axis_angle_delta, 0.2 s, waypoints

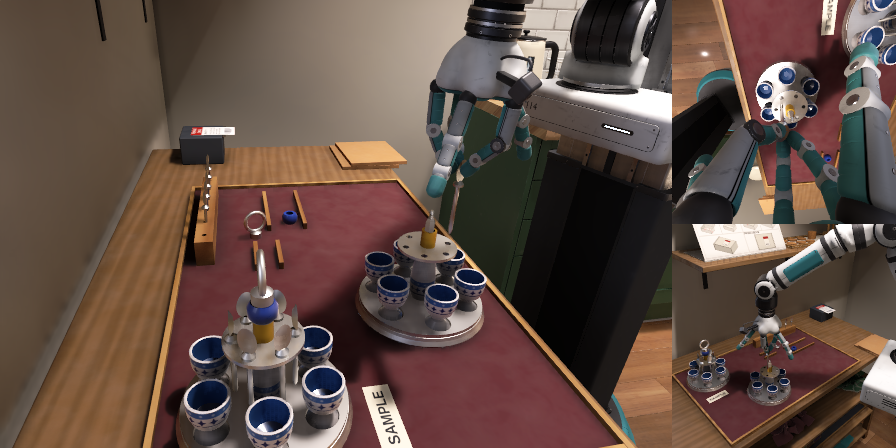R 542 181 244, 2 -7 -100, 29 -95 7, 4, tips 0 -9 146, 103 -34 137, 7 8 147, -7 8 147, -100 -33 139. Base. Camera 937 601 431, -42 -79 -45, -89 45 4

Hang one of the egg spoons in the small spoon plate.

position: 0.0 0.0 -0.7; rotation: 0.44 -0.89 0.12 0.1; gripper: 0.0; thumb: 0.0 0.3 -0.2; index: 0.1 0.0 -0.1; middle: -0.3 -0.3 -0.2; ring: 0.4 -0.4 -0.3; little: 0.0 0.0 0.0
base: 0.0 0.0 0.0
